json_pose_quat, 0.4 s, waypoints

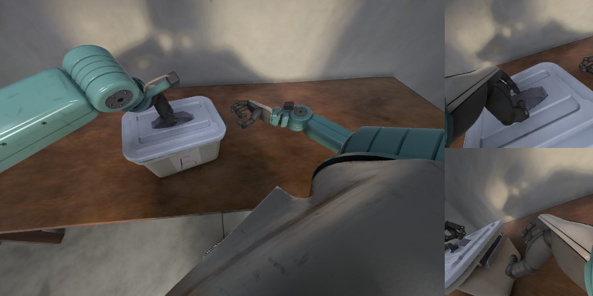R 457 -342 115, 35 91 -22, 93 -36 0, 32, tips 16 14 109, 15 79 109, 6 44 74. L 517 -152 189, -11 -31 -94, -96 27 3, 11, tips 16 -29 107, 17 -64 109, 6 -45 63. Base. Head -40 54. Camera 172 -47 490, 44 -38 -81, -65 -76 0
{"right": {"position": [0.457, -0.342, 0.115], "rotation": [0.355, -0.643, -0.442, -0.516], "gripper": 0.032, "thumb": [0.016, 0.014, 0.109], "index": [0.015, 0.079, 0.109], "middle": [0.006, 0.044, 0.074]}, "left": {"position": [0.517, -0.152, 0.189], "rotation": [0.140, 0.598, -0.784, 0.090], "gripper": 0.011, "thumb": [0.016, -0.029, 0.107], "index": [0.017, -0.064, 0.109], "middle": [0.006, -0.045, 0.063]}, "base": [0.000, 0.000, 0.000], "head": [-0.706, 0.947]}

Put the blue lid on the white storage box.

{"right": {"position": [0.457, -0.343, 0.115], "index": [0.016, 0.079, 0.110]}, "left": {"position": [0.517, -0.152, 0.171], "rotation": [0.141, 0.598, -0.784, 0.090], "gripper": 0.000, "thumb": [0.016, -0.032, 0.105], "index": [0.019, -0.056, 0.105]}}
